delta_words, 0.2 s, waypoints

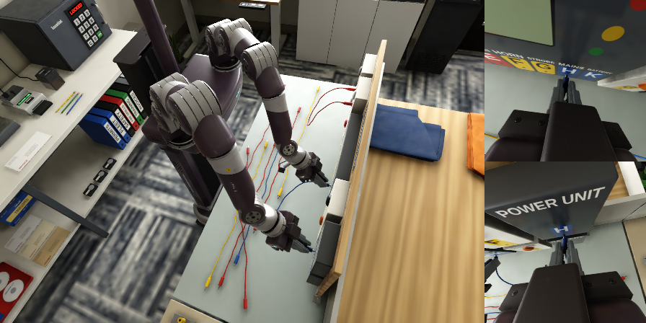R 82 792 219, 60 77 -22, -36 2 -93, 11. L 190 910 479, 59 77 -24, -36 -1 -93, 11. Base. Camera 1031, -10 84 54, 99 12 0

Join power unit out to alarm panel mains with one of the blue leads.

R right 6 down 1 near 3 tipaway 0 close 11 L right 6 up 1 near 2 tipaway 0 close 11 B500500500
